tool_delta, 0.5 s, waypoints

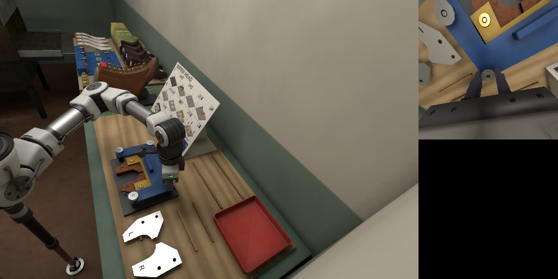R -54 561 406, 0 100 0, -19 0 98, 29. Base. Camera 649, 10 65 76, 99 -15 0

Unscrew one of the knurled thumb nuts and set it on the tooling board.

R500500500500500366471 B500500500
